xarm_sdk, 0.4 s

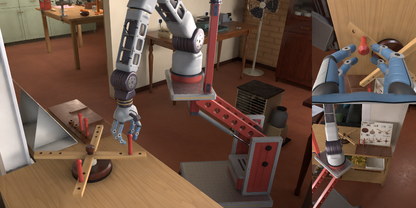R 527 407 892, 0 0 -100, 80 60 0, 35, tips 19 -26 146, 18 26 147, -18 25 147, -18 -24 147. Base. Camera 471 1413 1548, -6 -89 -45, -100 6 1
arm.set_servo_cartesian([527.3, 407.1, 892.2, -180.0, 0.0, 126.8])
arm.set_gripper_position(239)
arm.move_thumb(18.6, -25.7, 146.4)
arm.move_index(18.4, 25.7, 146.5)
arm.move_middle(-18.4, 24.6, 146.7)
arm.move_ring(-18.4, -24.1, 146.5)
base.move(0.0, 0.0, 0.0)

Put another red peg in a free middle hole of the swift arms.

arm.set_servo_cartesian([578.1, 345.8, 902.6, -180.0, 0.0, 126.8])
arm.set_gripper_position(229)
arm.move_thumb(18.6, -25.2, 146.4)
arm.move_index(18.4, 25.5, 146.4)
arm.move_ring(-18.4, -24.5, 146.6)
base.move(-0.1, 0.1, 0.0)
